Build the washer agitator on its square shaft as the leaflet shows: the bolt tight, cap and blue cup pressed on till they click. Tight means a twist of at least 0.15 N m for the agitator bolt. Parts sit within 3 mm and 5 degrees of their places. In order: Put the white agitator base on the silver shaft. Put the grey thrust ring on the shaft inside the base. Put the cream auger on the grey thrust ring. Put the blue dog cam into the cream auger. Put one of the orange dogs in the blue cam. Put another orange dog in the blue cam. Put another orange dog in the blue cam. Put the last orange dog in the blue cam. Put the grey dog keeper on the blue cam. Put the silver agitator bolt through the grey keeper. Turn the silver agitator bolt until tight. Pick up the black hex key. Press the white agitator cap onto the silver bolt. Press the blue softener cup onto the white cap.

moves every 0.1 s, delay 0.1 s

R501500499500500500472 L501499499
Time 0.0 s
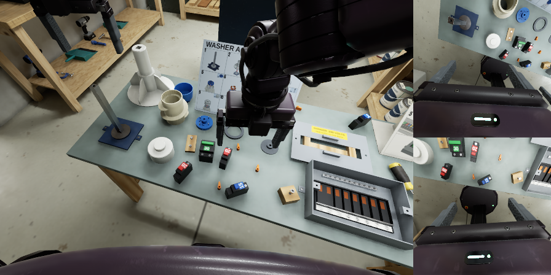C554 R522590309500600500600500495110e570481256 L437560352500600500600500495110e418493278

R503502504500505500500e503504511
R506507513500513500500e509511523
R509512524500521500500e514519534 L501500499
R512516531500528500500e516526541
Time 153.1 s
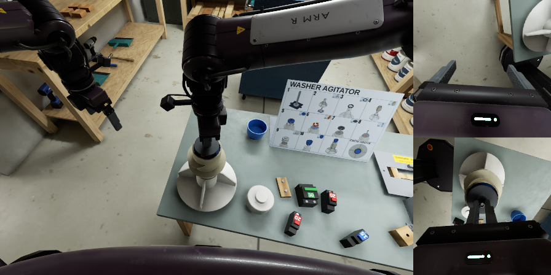C555 R500613326500600500499500600012e566520300 L421614347500600500584500446110e391522282

R501500498500556500500e499502501
R501500498500556500500
R501500498500554500500e499503502
R501500498500536500500
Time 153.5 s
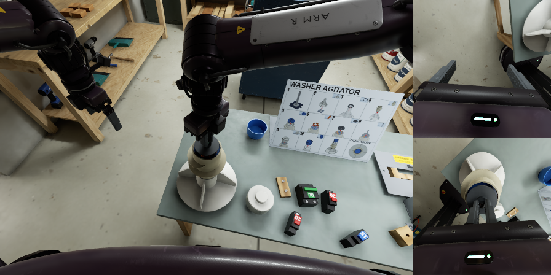C555 R500613326500600500568500574012e567521300 L421614347500600500584500446110e391522282

R501500499500514500500e497499500
hold
hold
R501500499500499500510
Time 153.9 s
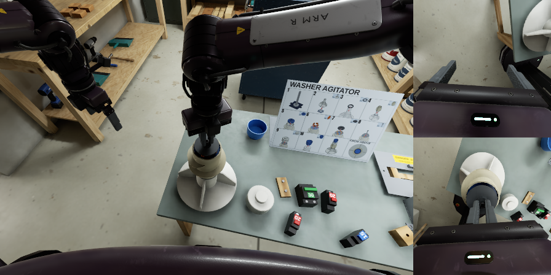C555 R500613326500600500592500538012e566520300 L421615347500600500584500446110e391522282

R501500499500500500508
hold
hold
hold
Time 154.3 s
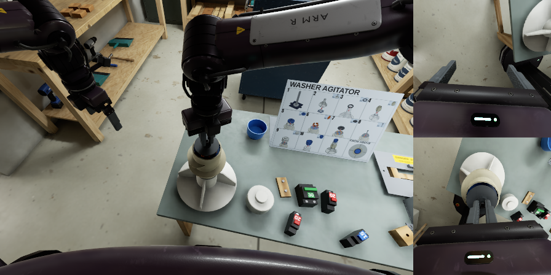C555 R500613326500600500592500538012e566520300 L421614348500600500584500446110e391522282

hold
R501499498500498500500
R501499498500480501500
R501499499500458501500e496490496
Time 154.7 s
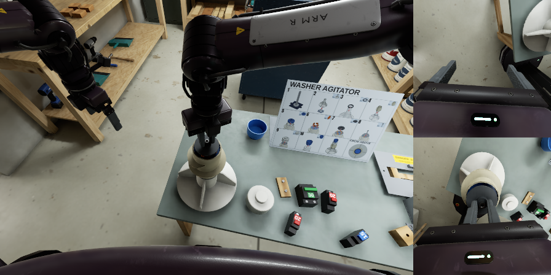C555 R500613326500600500592500539020e566521300 L421615347500600500584500446110e391522282

R502499499501447500500
R501499498501445500500
R500499499500445500500e491487493
R501499499500445500500
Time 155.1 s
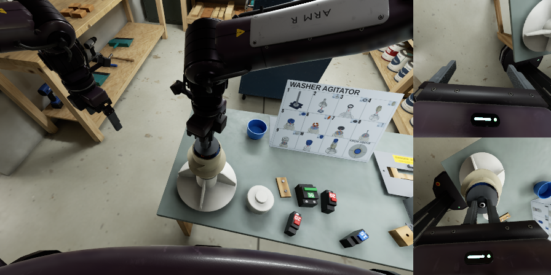C555 R500613326500600500542500591020e565516298 L421615347500600500584500446110e391522282

R501499499500445500500e491486493
R501500499500445500500
R501500498500444500500
R501499499500444501500e489487490
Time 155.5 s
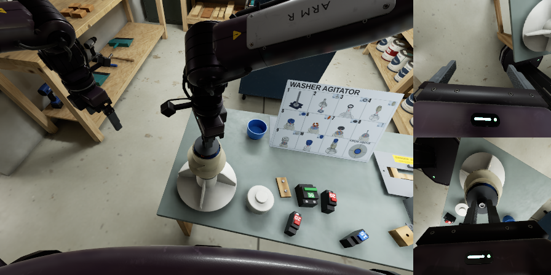C555 R500613326500600500469500595020e561509294 L421614348500600500584500446110e391522282

R501499499500445501500
R501499499501445500500
R501499499501445500500
R501499498500445500500e486488490
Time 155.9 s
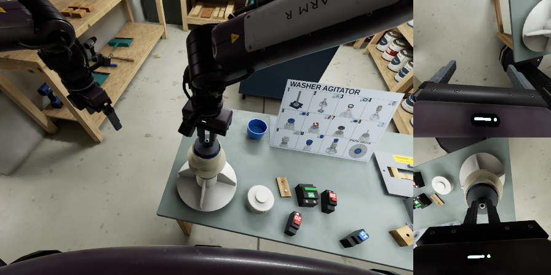C555 R500613326500600500404500529020e557503290 L421614348500600500584500446110e391522282

R501499498500445500500
R501499499500444501500e496498498
R501500499500444501500e501503502
R502500500500445500500e500503503
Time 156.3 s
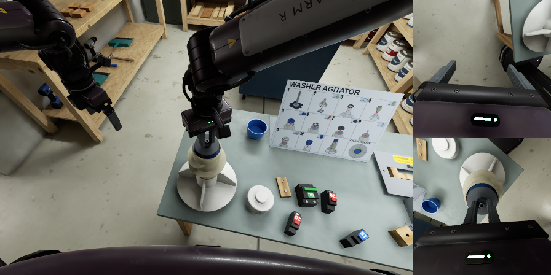C554 R500613326500600500416500446020e553499286 L421614348500600500584500446110e391522283

R502499499500445500500e499502502
R501499498500445500500e497500500
R501499498501445500500e497500500
R500499499500444500500e499502502
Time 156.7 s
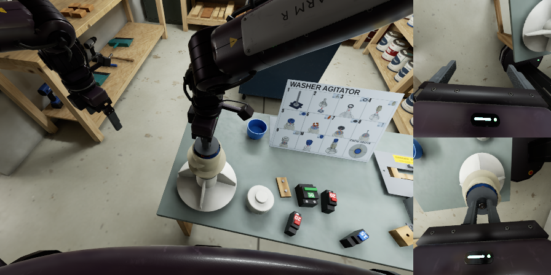C555 R500613326500600500485500401020e552499286 L421614348500600500584500446110e391522282

R501500499500444500500e500503503
R501500499500446500500e498501501
R501499499500464500500
R501499499500486500500
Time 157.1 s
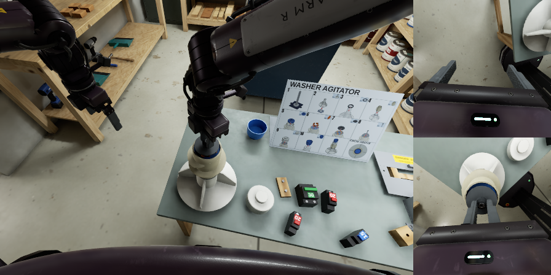C555 R500613326500600500564500423020e552499286 L421614348500600500584500446110e391522282

hold
hold
R501499499500501500480
hold
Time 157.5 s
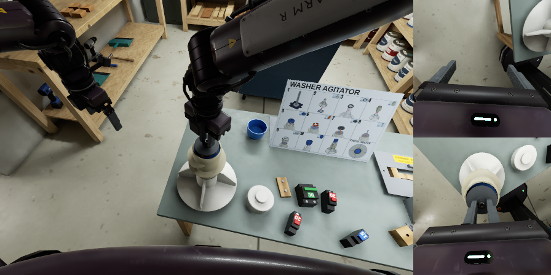C555 R500613326500600500573500432020e552499286 L421614348500600500584500446110e391522283

hold
hold
hold
hold
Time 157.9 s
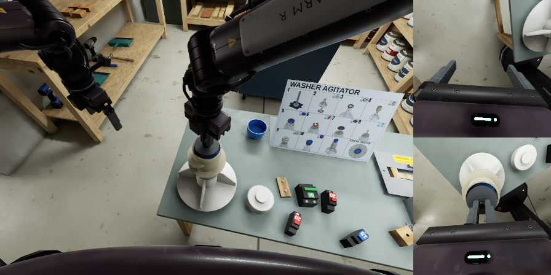C555 R500613326500600500573500431012e552499286 L421614348500600500584500446110e391522282

R502500498500501500500
R501500498500519500500
R501500498500542500500
R501500498500553501500
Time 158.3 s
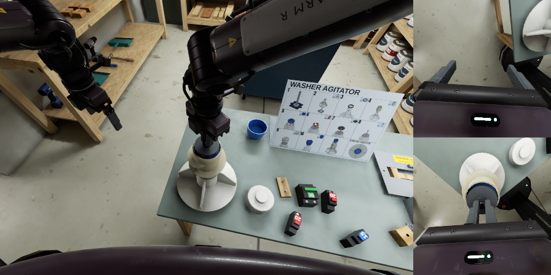C555 R500613326500600500557500418012e553499286 L421614348500600500584500446110e391522282

R501500498500555501500
R501500498500556500500
R501500498500556500500e507514510
R501500498500555500500
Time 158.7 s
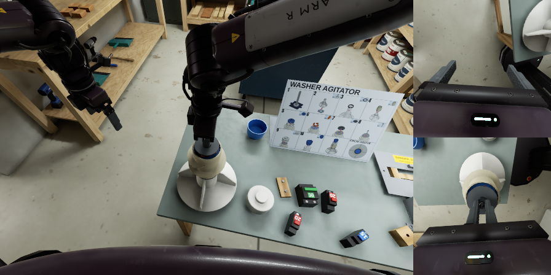C555 R500613326500600500475500403012e559505291 L421614347500600500584500446110e391522282

R501500498500555500500
R501500498500555501500
R501500498500555501500e506514509
R501500498499556500500
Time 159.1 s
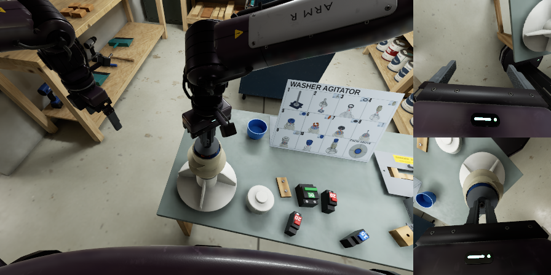C555 R500613326500600500416500445012e563511295 L421614347500600500584500446110e391522282

R501500498499556500500
R501500498500555500500
R501500498500555500500e503513506
R501500498500556500500
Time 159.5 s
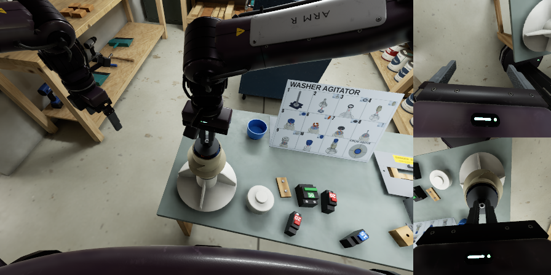C555 R500613326500600500407500538012e566518299 L421615347500600500584500446110e391522282

R501500498500555500500e500506503
R501500498500555500500e499504502
R501500498500555500500e498500500
R501500498500555501500e499502501
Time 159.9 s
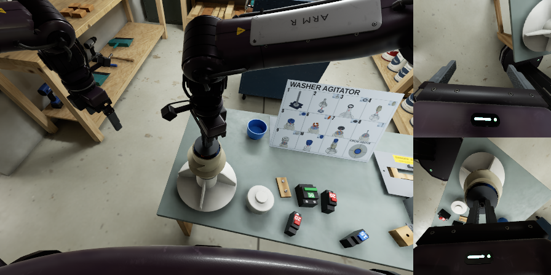C555 R500613326500600500468500595012e566521300 L421614347500600500584500446110e391522282

R501500498500556500500e499500500
R501500498500556500500e499504502
R501500498500555500500e498501501
R501500498500556500500e499502501
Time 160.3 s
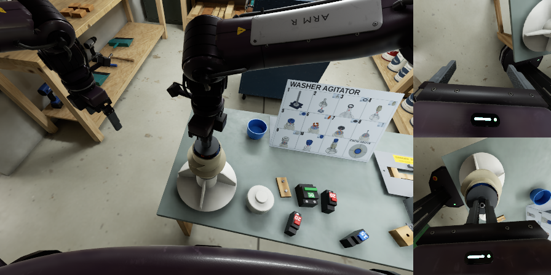C555 R500613326500600500550500587012e567521300 L421614347500600500584500446110e391522282

R501500498500555500500
R501500498499537501500
R501500499499514501500
R501500499500503500500
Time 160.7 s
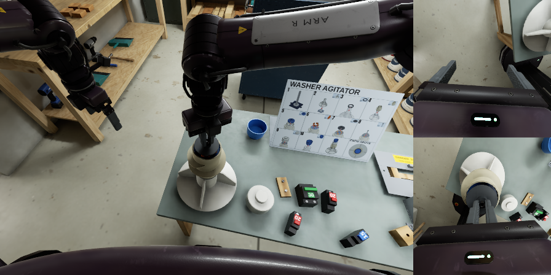C555 R500613325500600500592500539012e567523301 L421614347500600500584500446110e391522282

hold
R501500499501500500516
hold
hold
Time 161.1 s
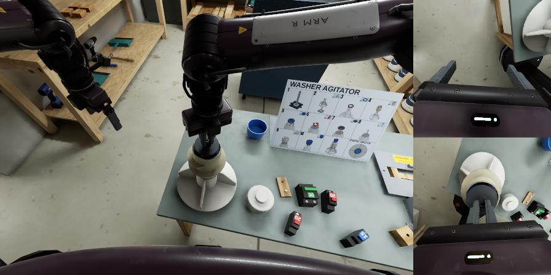C555 R500613326500600500592500538012e568523301 L421614348500600500584500446110e391522282

hold
hold
hold
R501499499
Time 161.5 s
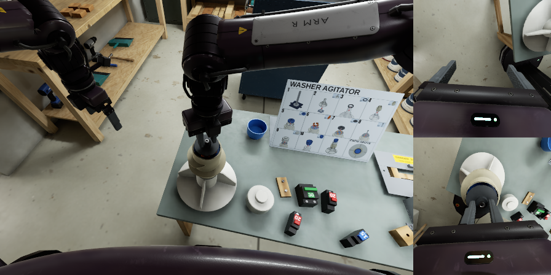C555 R500613326500600500592500538028e568523301 L421614348500600500584500446110e391522282

R501489499e496486495 L501491498
R501477499e496476490 L501481498
R501479498e497484493 L501479498
R501490498e498495498 L501483498
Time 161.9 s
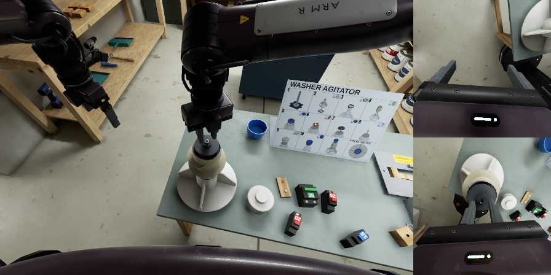C555 R500608326500600501592500539028e567518299 L421610347500600500584500445110e391521281

L502490500
hold
hold
hold
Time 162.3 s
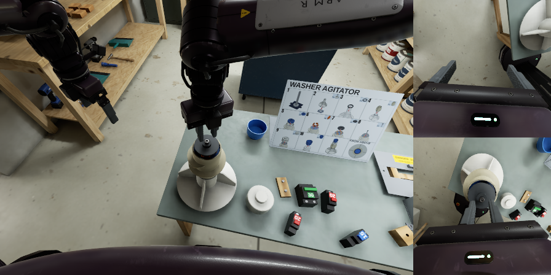C555 R500607326500600500592500538028e567516298 L421606348500600500584500446110e391519281

hold
hold
L501499498
hold
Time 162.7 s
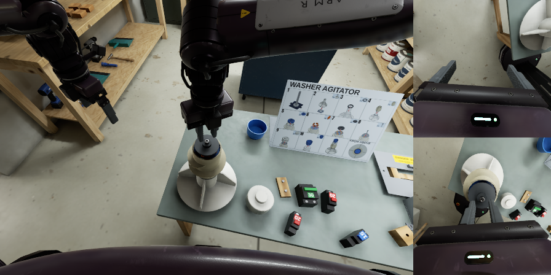C555 R500607326500600500592500539028e567516298 L421606347500600500584500446110e391519281

hold
hold
hold
B500498500
B500493500
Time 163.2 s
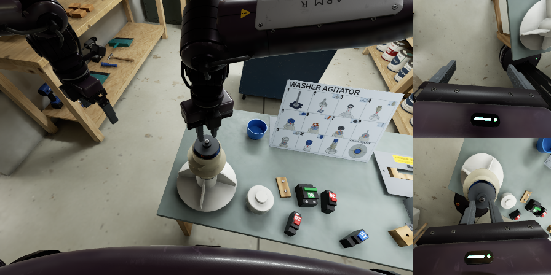C555 R500607326500600500592500538028e567516298 L421606347500600500584500446110e391519281

B499487500
B499481499
R504499498 B499475499
B499470499
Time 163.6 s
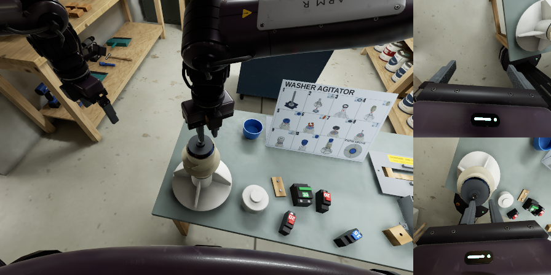C555 R501607326500600500592500539028e567516298 L422606347500600500584500446110e391519281

B498465499
B498460499
B498455499
B498451499
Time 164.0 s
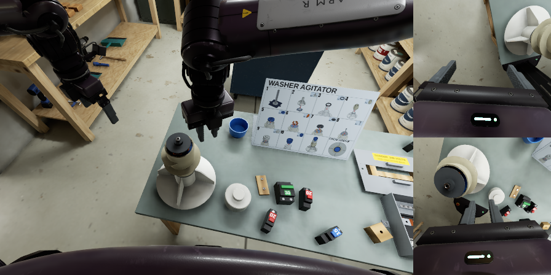C555 R501607326500600500592500538028e565516298 L422606347500600500584500446110e389519281

B498447499
B497443499
B497439498
L501498498 B497436498
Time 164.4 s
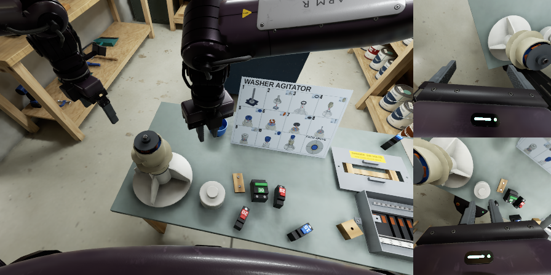C555 R501607326500600500592500538028e564516298 L422606347500600500584500446110e388519281

B497434498
B497432498
B497430498
B496429499
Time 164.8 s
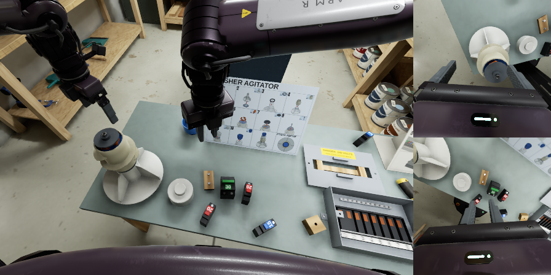C555 R500607326500600500592500538028e563516298 L421606347500600500584500446110e387519281

B496429498
B497428498
B497429498
B497429498
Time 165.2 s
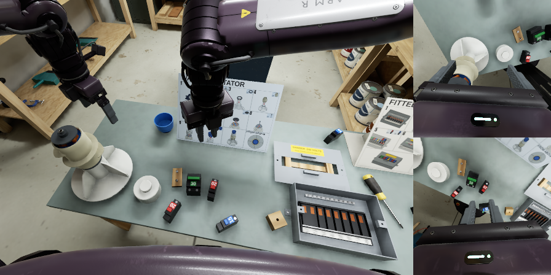C554 R500607326500600500592500539028e563516299 L421606347500600500584500446110e387519281

B497430498
B497432499
B497435499
B497437498
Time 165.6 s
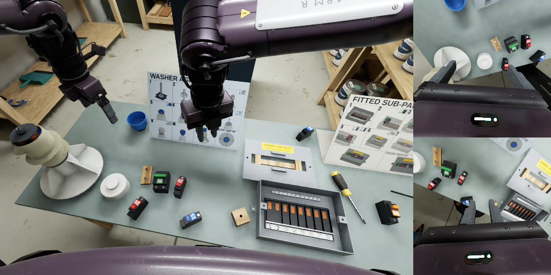C555 R500607326500600500592500538028e566516298 L421606347500600500584500446110e391519281

B497440498
B497443499
B497447499
B498451498
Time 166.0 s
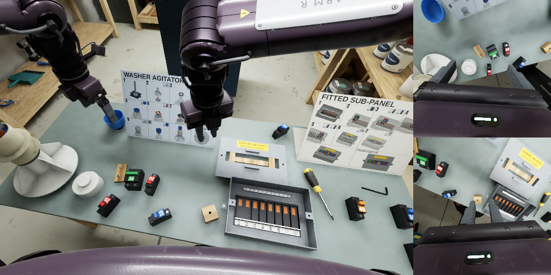C555 R500607326500600500592500539028e563516298 L421606347500600500584500446110e388519281

B498456498
B498460499
B498465500
B499471500
